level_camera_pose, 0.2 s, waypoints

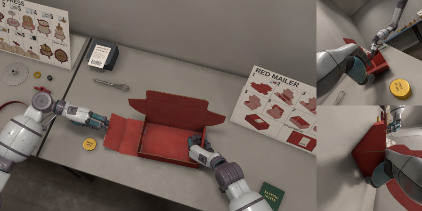R 146 1366 389, 19 67 72, -97 -1 26, 10, tips 22 43 152, 29 72 153, 6 76 154. L -292 1309 444, 59 79 -15, -78 61 16, 32, tips 21 -32 153, 30 -84 154, 6 -84 154. Base. Camera 2194, -3 92 38, 100 3 0
R537841347519567572403499526010t500500500i500500500m500500500 L427827361559579485422561516032t500500500i500500500m500500500 B500500500

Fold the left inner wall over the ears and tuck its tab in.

R537845347519561577403499525009t500501500 L427828361557581486422559519031
